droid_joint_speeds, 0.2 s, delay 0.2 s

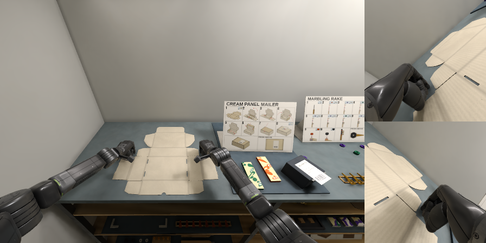R joints 37 11 -31 62 16 -33 11, 665 -113 16, 36 9 -93, 90 24 37, 0, tips 21 44 80, 17 48 124, 6 43 74, -10 40 66, -22 39 60. L joints 53 40 -72 61 35 -15 38, 662 294 15, 36 -7 -93, -91 17 -37, 0, tips 21 -44 80, 17 -48 125, 6 -44 74, -10 -40 66, -22 -39 60. Torso joints 381. Base. Head 0 35. Camera 83 2 650, 82 0 -58, 0 -100 0

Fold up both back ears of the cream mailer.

[0.02, -0.02, -0.01, -0.07, -0.01, 0.04, -0.01, 1.00, 0.000, 0.000, 0.000, 0.000, 0.000, 0.000, 0.000, 0.000, 0.000, 0.000, 0.000, 0.000, 0.000, 0.000, 0.000, 0.02, -0.03, -0.04, -0.05, 0.04, 0.02, -0.02, 1.00, 0.000, 0.000, 0.000, 0.000, 0.000, 0.000, 0.000, 0.000, 0.000, 0.000, 0.000, 0.000, 0.000, 0.000, 0.000, -0.001, 0.000, 0.000, 0.00, 0.00, 0.00]
